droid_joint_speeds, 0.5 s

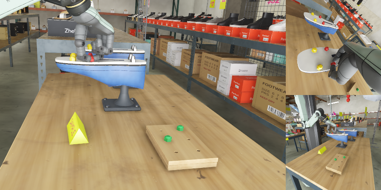R joints -56 -2 119 28 -91 -45, 212 395 154, 0 0 -100, -32 95 0, 2, tips 22 40 128, 25 70 130, 8 52 85, -14 48 75. Torso joints 721. Base. Camera 932 64 297, -77 56 -29, 57 82 6

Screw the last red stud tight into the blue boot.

[-0.32, -0.20, 0.20, -0.75, 0.34, 1.20, 1.00, 0.000, 0.000, 0.000, 0.000, 0.000, 0.000, 0.000, -0.001, -0.010, 0.000, 0.001, -0.008, 0.000, 0.000, 0.000, 0.000]
